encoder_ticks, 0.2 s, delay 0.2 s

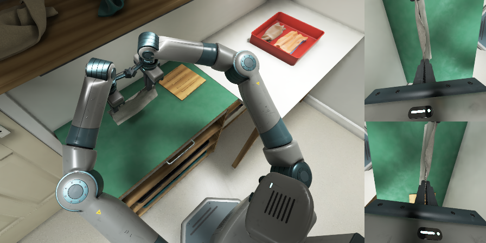R joints 120 17 -98 67 105 -94 -40, 730 -98 209, 23 0 -97, 97 -1 23, 3. L joints 113 14 -83 64 95 -102 -39, 731 80 209, 22 0 -98, -98 0 -22, 3. Torso joints 458. Base. Camera 182 203 903, 38 -36 -85, -68 -74 0
3411,2239,938,2806,3247,981,1589,3,3331,2209,1101,2775,3125,883,1603,3,458,0,0,2048

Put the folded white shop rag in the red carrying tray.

3411,2239,938,2805,3247,982,1588,5,3331,2208,1100,2775,3124,883,1603,0,458,-55,-111,2054
